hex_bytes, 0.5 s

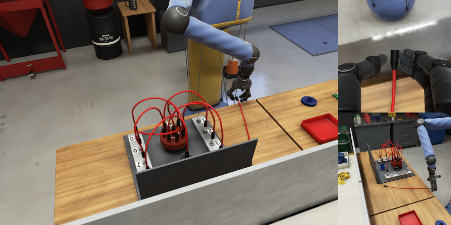R 384 996 1218, 0 97 23, 100 0 0, 29, tips 0 -26 176, 15 25 178, -15 25 178. Base. Camera 1003, -3 67 74, 100 4 0

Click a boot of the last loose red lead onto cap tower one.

80A8068018127617B9E1B8008478028007A58018007B7801800800800
